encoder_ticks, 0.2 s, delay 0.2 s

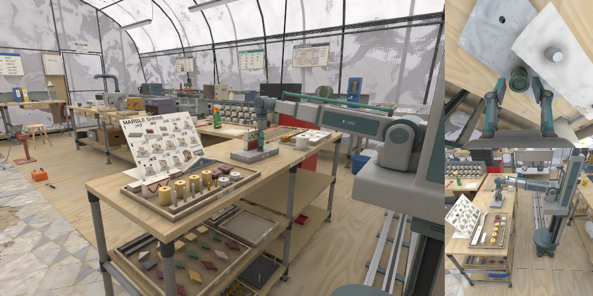R joints 5 96 95 102 0 -96 134, 701 -61 953, 0 0 -100, 65 -76 0, 50. Torso joints 621. Base. Camera -16 1086 1294, 64 -72 -27, -75 -66 0
2108,3141,95,102,2046,956,3574,50,621,0,0,2048

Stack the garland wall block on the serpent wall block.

2049,3184,96,102,2046,913,3607,44,621,0,0,2048
